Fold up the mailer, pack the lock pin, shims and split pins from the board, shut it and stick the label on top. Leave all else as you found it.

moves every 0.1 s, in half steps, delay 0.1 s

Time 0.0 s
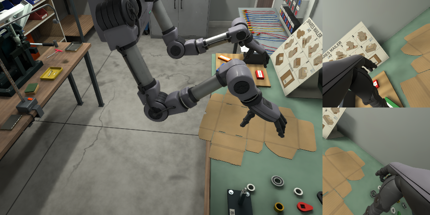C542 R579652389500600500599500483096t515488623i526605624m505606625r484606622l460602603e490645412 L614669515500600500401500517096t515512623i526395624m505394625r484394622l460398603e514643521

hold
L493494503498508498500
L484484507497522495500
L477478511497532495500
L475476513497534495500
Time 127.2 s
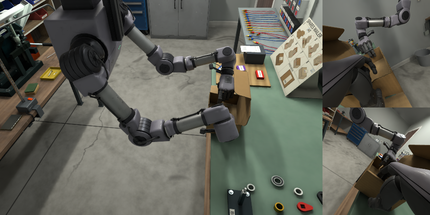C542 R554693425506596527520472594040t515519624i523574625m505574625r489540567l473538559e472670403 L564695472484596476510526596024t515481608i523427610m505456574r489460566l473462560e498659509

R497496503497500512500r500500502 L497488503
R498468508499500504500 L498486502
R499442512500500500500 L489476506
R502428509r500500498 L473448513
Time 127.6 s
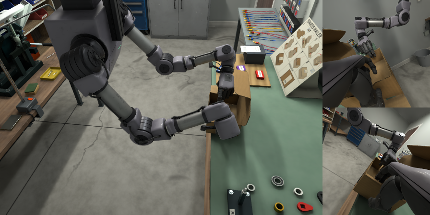C542 R553689426504596527521473594040t515519624i523574625m505574625r489540569l473538559e473669404 L563692473484596476510525596024t515481608i523427610m505456574r489460566l473462560e498659509

R503436505498500500500 L451434526
R502464502 L429450546496496499500
R498490502r500500499 L424476549492496498500
L448494532
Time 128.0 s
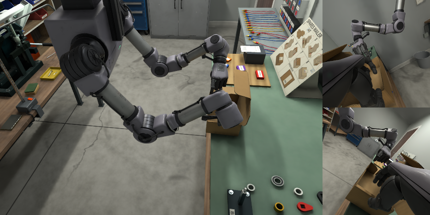C542 R554679427504597526521474594040t515519624i523574625m505574625r489540567l473538559e476667405 L553681479486596475508527596024t515481608i523427610m505456574r489460566l473462560e490665514

hold
hold
hold
hold
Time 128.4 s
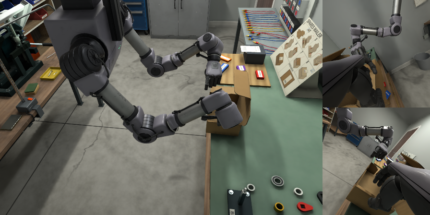C542 R554679427504597526521474594040t515519624i523574625m505574625r489540566l473538559e476667405 L549680481486595473508529595024t515481608i523427610m505456574r489460566l473462560e485668519

hold
L500502500
R500502502 L498502500
hold
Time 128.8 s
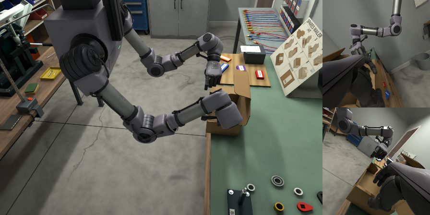C542 R553679427504597526521474594040t515519624i523574625m505574625r489540566l473538559e476667405 L548681482486595473508529595024t515481608i523427610m505456574r489460566l473462560e485668519

hold
hold
hold
Rt509505501i501508501m500503501
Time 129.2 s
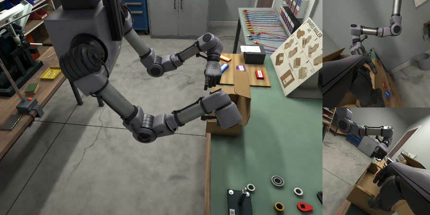C542 R553679427504597526521474594040t515519624i523574625m505574625r489540566l473538559e476667405 L548681482486595473508529595024t515481608i523427610m505456574r489460566l473462560e485668519

Rt537523495i502524499m500520503r500500512l500499504
Rt551543480i505551485m500540500r499518542l500503522
Rt540559464i506552477m500557488r495566550l494534543
Rt503562457i504535480m500551480r492596520l486572530
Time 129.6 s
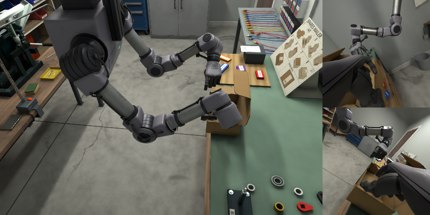C542 R553679427504597526521474594045t563550613i527615618m505606628r489547599l473538575e476667405 L548681482486595473508529595024t515481608i523427610m505456574r489460566l473462560e485668519

Rt485543469m500535479r493579490l484578499
Rt490516488i501508492m500511492l491542488
Rt496502500i500498502m500498501r499510492
Rt499488509i497471521m500467517r501489508l501498502
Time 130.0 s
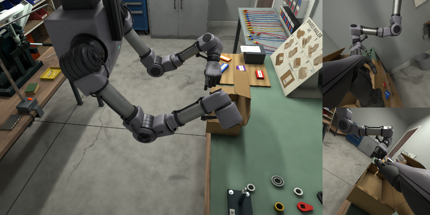C542 R553679427504596526521474594028t560600577i530640601m505647609r480640603l457615592e476667405 L548681482486595473508529595024t515481608i523427610m505456574r489460566l473462560e485668519

Rt490476512i493436528m500418507r506439516l507470512
Rt479463509i492419516m500408472r508407487l514433498
Rt467456497i495444503m500438454r506423454l514431468
Rt473467493i498473497r502466451l508459457
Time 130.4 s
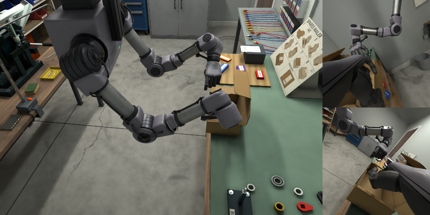C542 R553679427504597526521474594000t544571589i522566629m505553601r488556606l469561599e476667405 L548681482486595473508529595024t515481608i523427610m505456574r489460566l473462560e485668519

Rt485482496i499492498
Rt494496496m500498493r500500492l500499491
Rt497498497i500495498m500500494r500500497l500500497
Ri500496499m500500496 Lt508495503i501494503m500500503r500500501
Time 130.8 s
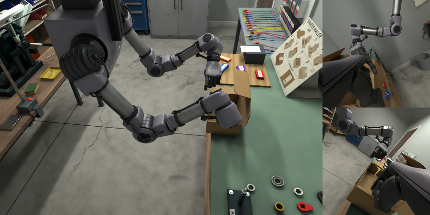C542 R553679427504597526521474594000t523546582i521551626m505543577r489540567l473537561e476667405 L548681482486595473508529595024t515481608i523427610m505456574r489460566l473462560e485668519

Lt532479503i502475508m500494525r500501513l500501503
Lt547458493i505448499m500457550r499483543l500497522
Lt540442476i505449490m500404531r495434550l493465543
Lt511439465i504464484m500401498r492404520l485428529
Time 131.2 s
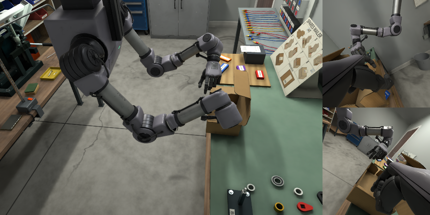C542 R553679427504597526521474594000t521544580i520547625m505543574r489540566l473537560e476667405 L548681482486595473508529595028t558451608i527385615m505432619r489453600l473462576e485668519

Lt492457473i502483488m500438476r493421489l485426503
Lt488478486m500488492
Lt494495498i500501500m500505504
Lt494504508i499510509m500540520r501513509l500499498
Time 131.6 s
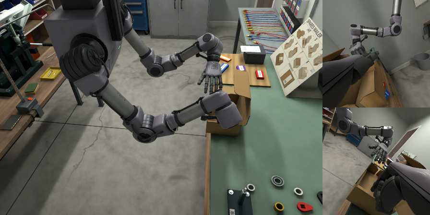C542 R553679427504597526521474594000t521544580i520547625m505543574r489540566l473537560e476667405 L548681482486595473508529595027t560399575i530360600m505353608r481361603l457384592e485668519

Lt489512515i498516514m500589503r506566516l507532514
Lt481517515i497525517m500596458r508598482l515572499
Lt476516509m500560442r506576446l515573467
Lt483511503r502531444l508542454
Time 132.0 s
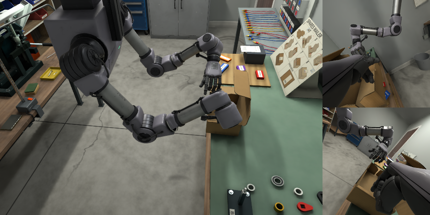C542 R553679427504597526521474594000t521544580i520547625m505543574r489540566l473537560e476667405 L548681482486595473508529595000t545410593i527383618m505456592r489450603l469441599e485668519

Lt492511500i500502501
Lt498509499i500502501m500500493
R502500502 L500502502t498509496m500499495r500500497l500500495
R511514525502500502500 L499512512498494489500t499506499l500499495
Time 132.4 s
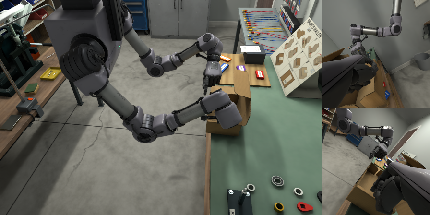C542 R553679427504597526521474594000t521544580i520547625m505543574r489540566l473537560e476667405 L548681482486595473508529595000t534416596i527389621m505461566r489462560l473465558e485668519

R523532556503502503500 L498526526497488477500t499504499
R530544580505504503500 L496536540497486469500
R529546582505506503500 L496536540495486466500
R528554561505504503500 L498536536493484464500t500501500
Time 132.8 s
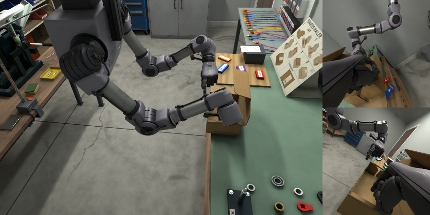C542 R558686439502596529523472593000t521544580i520547625m505543574r489540566l473537560e478666413 L548686487503595470506529595000t533421594i526390621m505460564r489462559l473464554e477672525

R523564538505504503500 L499536535493484464500
R513560517504504501500 L496536536495484466500
R505548505 L497538534495484466500
R500540500 L496540536495484466500
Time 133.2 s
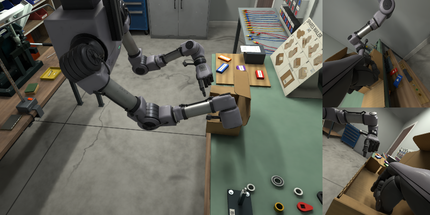C542 R562697446501595532526469591000t521544580i520547625m505543574r489540566l473537560e479664419 L549693494530590469502532595000t533422594i526390621m505460564r489462559l473464554e462675536

R498538500 L497538534495486466500
R500526500 L499538535495486464500
L498540536495484464500
R498520498 L496540536495484466500
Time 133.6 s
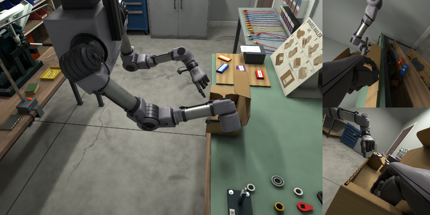C542 R562701447501594533526468591000t521544580i520546624m505543574r489540566l473537560e479665418 L550701502555578470501535594000t533422594i526390621m505460564r489462559l473464554e448675546

L499540535493484466500
L499542535493484464500
Ri500501501 L499542535495484464500
L506534528498486471500
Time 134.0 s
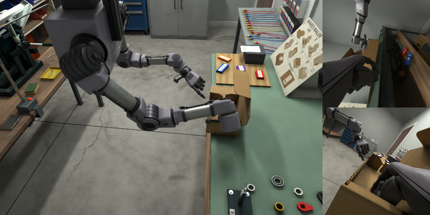C542 R562701447501594533526468591000t521544580i520546624m505543574r489540566l473537560e479665418 L550709509575561475499539592000t533422594i526390621m505460564r489462559l473464554e438673552

L516524520498490479500
Ri500502501 L529512506499496487500
Ri500503501 L538502496
L530496492
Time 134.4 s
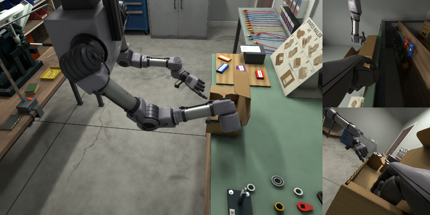C542 R562701447501594533526468591000t521544580i520546624m505543574r489540566l473537560e479665418 L554713512584550479499540591000t533422594i526390621m505460564r489462559l473464554e438672554

Ri500502501
Ri500501500 L500500502
hold
Ri500503501
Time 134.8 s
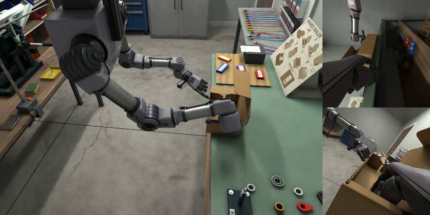C542 R562701446501594533526468591000t521544580i520547624m505543574r489540566l473537560e479665418 L557713512584550478499540591000t533422594i526390621m505460564r489462559l473464554e441673552

hold
hold
L500498500
hold
hold
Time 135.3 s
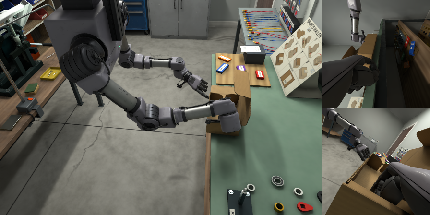C542 R562701446501594533526468591000t521544580i520547624m505543574r489540566l473537560e479665418 L557713511584550478499540592000t533422594i526390621m505460564r489462559l473464554e441673552

Ri500504501
hold
L502496502498502502500
Ri500503501 L505484503495506503500
L511476504494510509500
Ri500504501 L514472501491516512500
